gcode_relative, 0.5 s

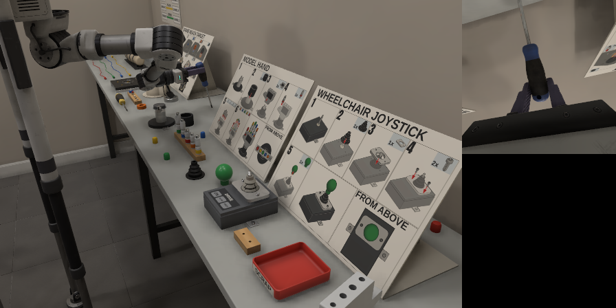R 771 40 173, 99 -14 6, 14 99 0, 32. Base. Camera -4 -1332 541, 50 75 -43, 82 -57 -4

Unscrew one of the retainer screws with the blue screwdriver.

G91 G1 X-1.4 Y-0.4 Z0.8 A1.3 B10.0 C0.1 S22.4
